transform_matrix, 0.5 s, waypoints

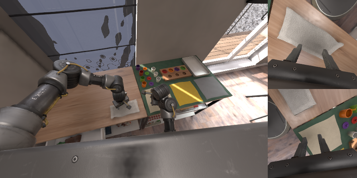R 426 -174 880, 24 3 -97, 97 -9 24, 34. L 431 55 810, 4 0 -100, -46 89 -2, 64. Base. Head -6 57. Camera 120 -7 1533, 54 -5 -84, -10 -99 0
right matrix: 0.078 0.968 0.240 0.426 0.995 -0.089 0.033 -0.174 0.053 0.237 -0.970 0.880; gripper: 0.034
left matrix: -0.887 -0.460 0.045 0.431 -0.461 0.887 -0.002 0.055 -0.039 -0.022 -0.999 0.810; gripper: 0.064
base: 0.000 0.000 0.000
head: -0.100 1.000

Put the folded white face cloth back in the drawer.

right matrix: 0.152 0.958 0.243 0.421 0.985 -0.166 0.037 -0.206 0.076 0.234 -0.969 0.890
left matrix: -0.985 -0.172 0.002 0.436 -0.172 0.985 -0.002 0.035 -0.002 -0.002 -1.000 0.782; gripper: 0.069
